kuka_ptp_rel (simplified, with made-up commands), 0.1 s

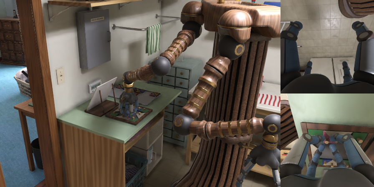R joints -50 76 125 117 -59 -67 6, 497 -293 46, 0 0 -100, 12 -99 0, 29, tips 0 -24 179, 24 0 179, 0 24 179, -24 0 179. L joints 10 38 103 130 -41 -114 -45, 80 623 136, 0 0 -100, 0 -100 0, 195, tips 0 110 179, 110 0 179, 0 -110 179, -110 0 179. Torso joints 564. Base. Camera 823 1430 959, -21 -89 -39, -97 23 1

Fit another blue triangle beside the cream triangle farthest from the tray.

R: PTP_REL {A1 0.40, A2 0.43, A3 -0.53, A4 0.93, A5 -0.41, A6 -0.57, A7 0.13}
R: GRIP(30.2)
